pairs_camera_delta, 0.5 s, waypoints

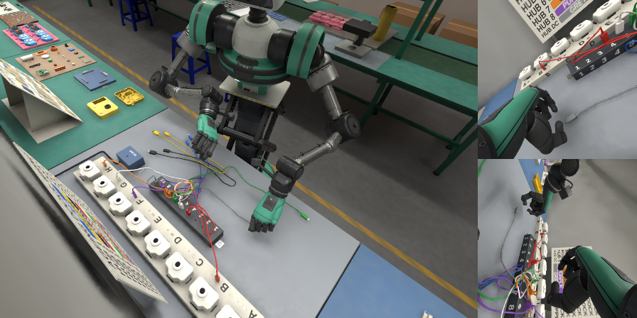R -139 -8 851, -55 82 14, 48 45 -75, 14, tips 17 27 107, 17 67 107, 6 43 75, -10 40 66, -21 39 59. L 66 211 836, -5 67 74, 56 -59 57, 9, tips 18 -30 106, 18 -64 108, 6 -43 74, -10 -40 66, -22 -39 60. Base. Camera 796, 6 -67 -74

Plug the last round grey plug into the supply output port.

R: position x=+0 y=+0 z=+0 grip=+1 thumb thumb_x=+0 thumb_y=+0 thumb_z=+0 index index_x=+0 index_y=+0 index_z=+0 middle middle_x=+0 middle_y=+0 middle_z=+0 ring ring_x=+0 ring_y=+0 ring_z=+0 little little_x=+0 little_y=+0 little_z=+0 | L: position x=-6 y=+28 z=+35 rotation rx=+0.2 ry=-0.3 rz=-1.0 grip=+1 thumb thumb_x=+0 thumb_y=+0 thumb_z=+0 middle middle_x=+0 middle_y=+0 middle_z=+0 ring ring_x=+0 ring_y=+0 ring_z=-1 little little_x=+0 little_y=+0 little_z=+0
